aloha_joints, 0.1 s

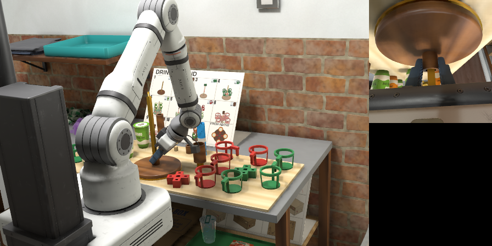R joints -6 45 117 69 45 -155, 494 196 54, -10 65 -75, -99 -15 0, 27. Torso joints 538. Camera -749 -794 714, 78 54 -32, 54 -84 -8
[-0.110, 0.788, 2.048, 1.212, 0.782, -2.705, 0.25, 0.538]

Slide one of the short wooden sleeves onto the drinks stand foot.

[-0.110, 0.799, 2.044, 1.218, 0.780, -2.713, 0.35, 0.538]
